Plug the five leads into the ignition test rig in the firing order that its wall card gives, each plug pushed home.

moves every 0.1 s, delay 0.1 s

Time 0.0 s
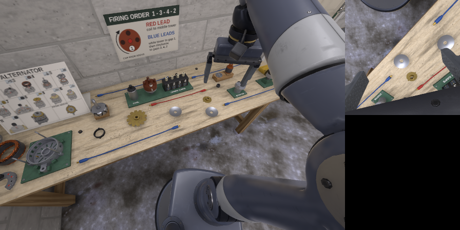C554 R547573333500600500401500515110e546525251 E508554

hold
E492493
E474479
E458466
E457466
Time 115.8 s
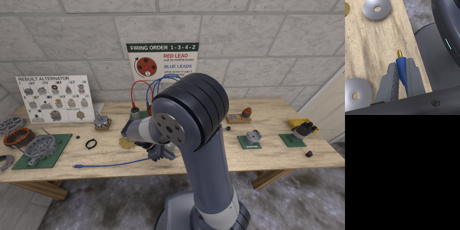C546 R510639318561579490500487401014e522532281 E498546

R547462491501509515500
R547462493505510516500
R546463497509512516500
R544465502511514515500
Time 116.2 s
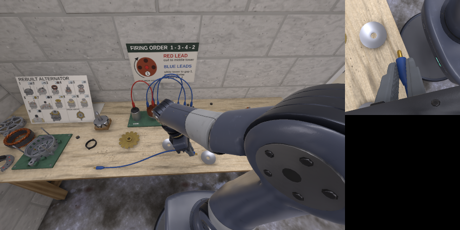C546 R530623315538592487489490401014e544528255 E498546

R540471511512515515500
R537477523513515515500
R533483537513513514500
R528489548513511514500
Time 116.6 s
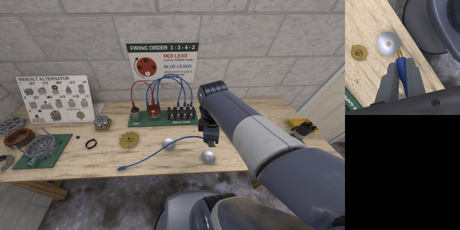C546 R547611321513599499469503405014e541530243 E498546

R520495556515507514500
R511499560517505514500
R498503559517505515500
R486506556516507515500
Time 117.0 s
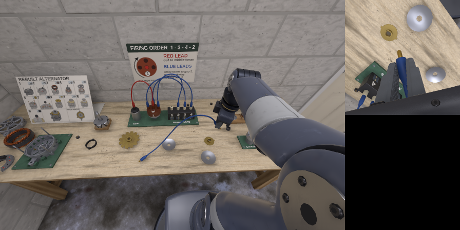C546 R553610344492598520457515411014e540528257 E498546

R472509551514509516500
R460511549513510517500
R453514547511512519500
R451514544508514519500
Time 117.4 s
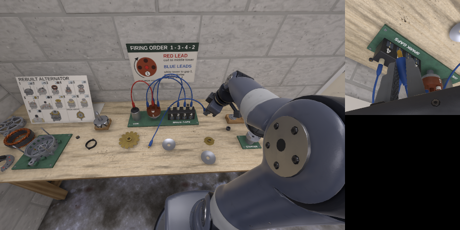C546 R539614366474588541441520421014e542528268 E498546

R451515543506514518500
R452515542505514517500
R456516539503513515500
R461516536502511512500
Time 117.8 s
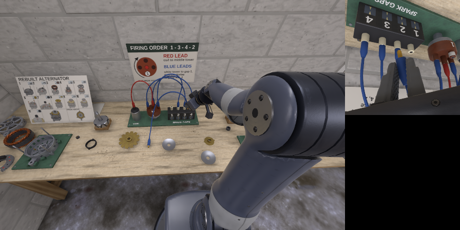C546 R519620384464576555423508437014e540530284 E498546

R469517531502508509500
R475516527501506506500
R482515521
R487512515
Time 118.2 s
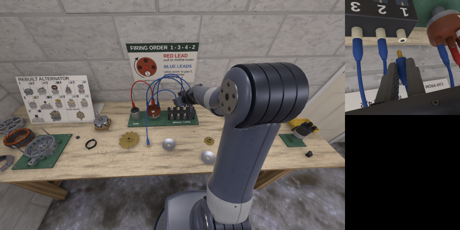C546 R507626397462571560416501446014e537535297 E498546

R493508510501500501500
R495505506
hold
hold
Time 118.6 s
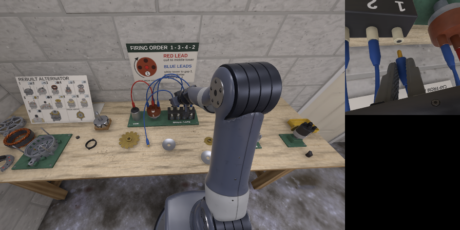C546 R504630401462570561416500447014e535537300 E498546

hold
hold
hold
hold
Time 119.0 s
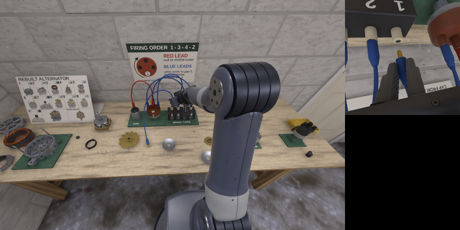C546 R504630401462570561416500446014e535537300 E498546

hold
R499502500
R498505502
R498508503
R498510502
R499511501
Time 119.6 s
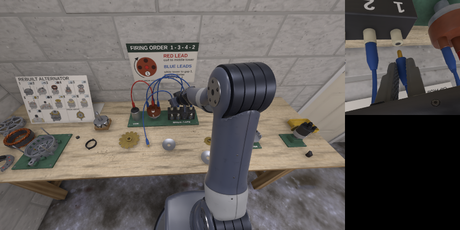C546 R503633402462570561416500446014e535538303 E498546

R500511500
R500511500
R501512499
R501512499
